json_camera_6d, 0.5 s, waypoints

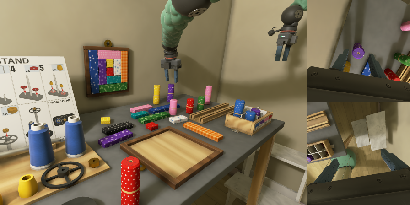R 669 -230 957, -5 96 29, 76 -15 63, 110. L 105 -134 1073, 8 89 44, 78 22 -59, 52. Base. Camera 317, 5 -96 -29
{"right": {"position": [0.669, -0.230, 0.957], "rotation": [-0.647, -0.251, 0.720, 0.761, -0.152, 0.631], "gripper": 0.110}, "left": {"position": [0.105, -0.134, 1.073], "rotation": [0.623, -0.393, 0.676, 0.778, 0.220, -0.589], "gripper": 0.052}, "base": [0.000, 0.000, 0.000]}

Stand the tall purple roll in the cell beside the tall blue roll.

{"right": {"position": [0.669, -0.229, 0.958], "rotation": [-0.647, -0.251, 0.720, 0.761, -0.152, 0.631], "gripper": 0.110}, "left": {"position": [0.104, -0.098, 1.084], "rotation": [0.623, -0.392, 0.676, 0.778, 0.221, -0.588], "gripper": 0.052}, "base": [0.000, 0.000, 0.000]}
